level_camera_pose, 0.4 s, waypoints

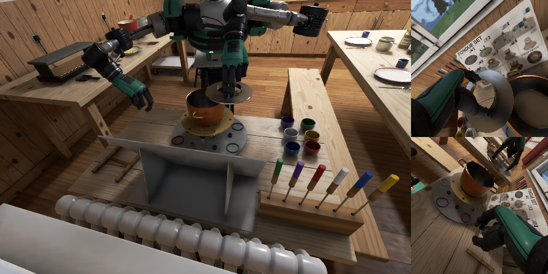R -269 374 609, -1 100 1, 96 1 -26, 22, tips 15 28 124, 23 65 126, 6 65 125, -10 41 66, -22 39 59. L 55 291 563, 0 100 0, 10 0 100, 77, tips 15 -1 126, 24 -94 126, 6 -93 125, -10 -43 56, -22 -42 51. Base. Camera 1261, -5 67 74, 100 7 0
R433594402499600501596501474022t500500500i500500500m500500500r500500500l500500500 L514573391500600500510500600077t500500500i500500500m500500500r500500500l500500500 B500500500

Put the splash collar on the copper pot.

Rt500501500l501500501 L495576406500600500510500600062t501464498i498519500m500519498
